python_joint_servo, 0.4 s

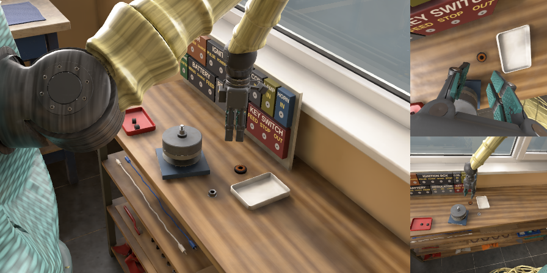R joints 134 45 0 108 -63 -33 -64, 625 -505 141, 0 1 -100, -100 5 0, 48. Torso joints 770. Base. Camera -564 -396 898, 84 -2 -55, -1 -100 2
arm.servo_j([2.335, 0.785, 0.003, 1.890, -1.106, -0.579, -1.113])
arm.gripper.move(0.048)
torso.move(0.770)
base.move(0.000, 0.000, 0.000)

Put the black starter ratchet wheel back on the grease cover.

arm.servo_j([2.191, 0.822, 0.042, 1.819, -1.180, -0.526, -1.207])
